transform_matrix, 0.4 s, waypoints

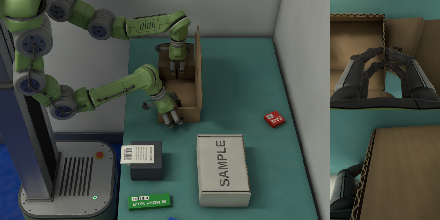R 533 -125 11, 49 -3 -87, 3 100 -2, 13, tips 18 -16 129, 18 12 128, -18 8 128, -18 -15 128. L 530 112 51, 0 3 -100, 2 100 3, 0, tips 18 3 144, 18 -11 146, -18 -6 145, -18 7 145. Base. Camera 465 -1310 1355, 1 68 -74, 100 -1 0
right matrix: -0.869 0.035 0.494 0.533 0.020 0.999 -0.035 -0.125 -0.495 -0.020 -0.869 0.011; gripper: 0.013; thumb: 0.018 -0.016 0.129; index: 0.018 0.012 0.128; middle: -0.018 0.008 0.128; ring: -0.018 -0.015 0.128
left matrix: -1.000 0.022 0.002 0.530 0.022 0.999 0.027 0.112 -0.001 0.027 -1.000 0.051; gripper: 0.000; thumb: 0.018 0.003 0.144; index: 0.018 -0.011 0.146; middle: -0.018 -0.006 0.145; ring: -0.018 0.007 0.145
base: 0.000 0.000 0.000

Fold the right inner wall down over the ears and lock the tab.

right matrix: -0.856 0.014 0.516 0.532 0.012 1.000 -0.007 -0.127 -0.516 0.000 -0.856 0.006; gripper: 0.005; thumb: 0.018 -0.013 0.128; index: 0.018 0.009 0.127; middle: -0.018 0.004 0.128; ring: -0.018 -0.009 0.127
left matrix: -1.000 0.022 0.002 0.533 0.022 0.999 0.025 0.111 -0.002 0.025 -1.000 0.049; thumb: 0.018 -0.011 0.136; index: 0.018 0.003 0.140; middle: -0.018 0.010 0.136; ring: -0.018 -0.010 0.136
base: 0.001 0.001 0.000
